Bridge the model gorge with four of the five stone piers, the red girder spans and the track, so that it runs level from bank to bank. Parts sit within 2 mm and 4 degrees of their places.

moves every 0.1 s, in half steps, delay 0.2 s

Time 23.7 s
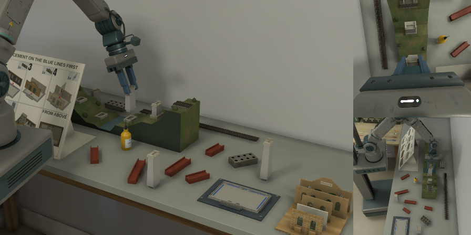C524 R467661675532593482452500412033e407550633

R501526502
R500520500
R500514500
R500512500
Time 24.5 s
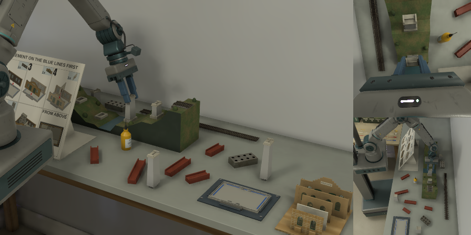C524 R467670675532593483452500412033e409554637

R500502500
hold
hold
R500502500500500500517
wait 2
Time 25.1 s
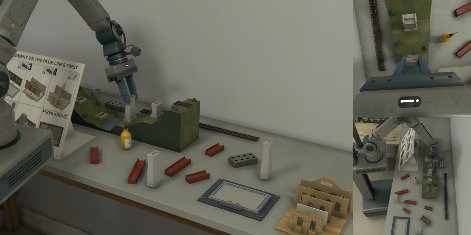C524 R467670675532593483452500412033e409554637

hold
R500490500e507494490
R500472500
R501448493
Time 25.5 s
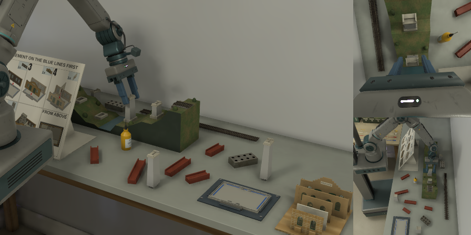C524 R467670675532593483452500412050e409554637

R503426483502500504500
R511428457502500505500
R522454422503500507500
R525480396505500511503
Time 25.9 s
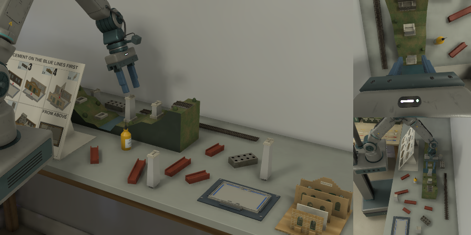C524 R468657673531594484453500412050e408548631

R528496384506502513500
R529502379506502513500
R528504378507500515500
R528504378508500514503
